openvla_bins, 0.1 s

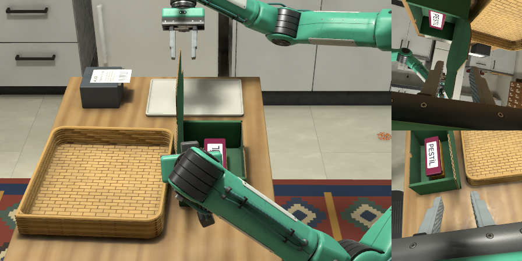R -32 -199 1651, 0 98 -19, -100 1 2, 42. L -14 60 1258, -7 -7 100, -99 8 -6, 39. Base. Camera 999, -1 -82 -57

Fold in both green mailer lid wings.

128 128 128 128 128 128 96 119 130 132 121 135 134 86 128 128 128
